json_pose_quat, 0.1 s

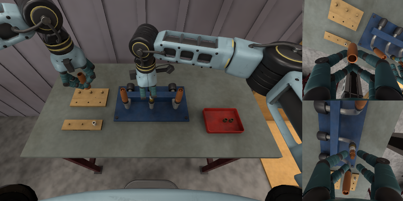R 453 18 184, 0 0 -100, -99 -17 0, 18, tips 18 -17 131, 19 17 131, -19 16 131, -19 -16 130. L 438 228 264, 0 0 -100, 39 -92 0, 16, tips 18 16 129, 19 -16 130, -19 -5 126, -19 5 126. Base. Head 0 57. Camera 125 2 633, 55 0 -84, 0 -100 0
{"right": {"position": [0.453, 0.018, 0.184], "rotation": [0.002, 0.766, -0.643, 0.002], "gripper": 0.018, "thumb": [0.018, -0.017, 0.131], "index": [0.019, 0.017, 0.131], "middle": [-0.019, 0.016, 0.131], "ring": [-0.019, -0.016, 0.130]}, "left": {"position": [0.438, 0.228, 0.264], "rotation": [0.001, 0.981, 0.196, -0.002], "gripper": 0.016, "thumb": [0.018, 0.016, 0.129], "index": [0.019, -0.016, 0.130], "middle": [-0.019, -0.005, 0.126], "ring": [-0.019, 0.005, 0.126]}, "base": [0.000, 0.000, 0.000], "head": [0.003, 0.990]}

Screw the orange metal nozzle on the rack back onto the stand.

{"right": {"position": [0.442, 0.012, 0.184], "rotation": [0.000, 0.936, -0.351, 0.000], "gripper": 0.019, "middle": [-0.019, 0.017, 0.131], "ring": [-0.019, -0.017, 0.131]}, "left": {"gripper": 0.001, "thumb": [0.018, -0.012, 0.114], "index": [0.019, 0.028, 0.097], "middle": [-0.019, 0.024, 0.104], "ring": [-0.019, -0.024, 0.103]}}
